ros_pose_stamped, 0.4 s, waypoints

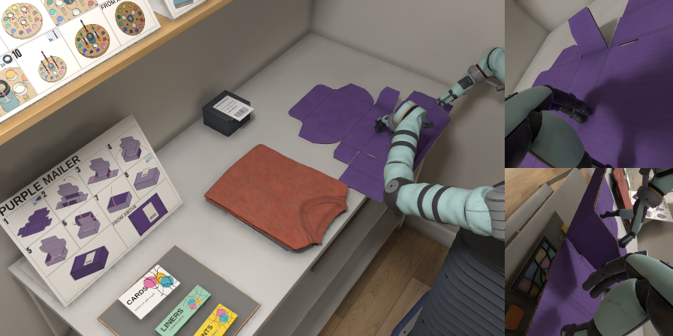R 482 -357 48, 40 -5 -92, 19 98 3, 44, tips 13 11 104, 18 68 105, 4 68 105. L 537 -97 14, 2 0 -100, -89 46 -2, 70, tips 13 2 105, 18 -81 106, 3 -80 105. Base. Camera -23 1058 1140, 49 -48 -72, -70 -71 0
right_pose: {position: {x: 0.4822, y: -0.3572, z: 0.0480}, orientation: {x: 0.098, y: 0.974, z: -0.007, w: 0.205}}
right_gripper: {position: 0.0444}
right_thumb: {thumb_x: 0.0129, thumb_y: 0.0112, thumb_z: 0.1044}
right_index: {index_x: 0.0176, index_y: 0.0680, index_z: 0.1052}
right_middle: {middle_x: 0.0035, middle_y: 0.0683, middle_z: 0.1052}
left_pose: {position: {x: 0.5373, y: -0.0974, z: 0.0143}, orientation: {x: -0.521, y: 0.853, z: -0.006, w: 0.006}}
left_gripper: {position: 0.0700}
left_thumb: {thumb_x: 0.0126, thumb_y: 0.0020, thumb_z: 0.1045}
left_index: {index_x: 0.0178, index_y: -0.0808, index_z: 0.1055}
left_middle: {middle_x: 0.0035, middle_y: -0.0804, middle_z: 0.1052}
base: {forward: 0.0000, left: 0.0000, turn_left: 0.000}

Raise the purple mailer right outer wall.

right_pose: {position: {x: 0.4469, y: -0.3646, z: 0.0380}, orientation: {x: -0.006, y: 0.950, z: 0.007, w: 0.312}}
right_gripper: {position: 0.0424}
right_thumb: {thumb_x: 0.0129, thumb_y: 0.0122, thumb_z: 0.1044}
right_index: {index_x: 0.0185, index_y: 0.0673, index_z: 0.1052}
right_middle: {middle_x: 0.0035, middle_y: 0.0674, middle_z: 0.1051}
left_pose: {position: {x: 0.5360, y: -0.0958, z: 0.0043}, orientation: {x: -0.523, y: 0.852, z: -0.002, w: 0.003}}
left_gripper: {position: 0.0767}
left_thumb: {thumb_x: 0.0121, thumb_y: 0.0050, thumb_z: 0.1037}
left_index: {index_x: 0.0174, index_y: -0.0799, index_z: 0.1057}
left_middle: {middle_x: 0.0045, middle_y: -0.0874, middle_z: 0.1062}
base: {forward: 0.0001, left: 0.0000, turn_left: 0.000}
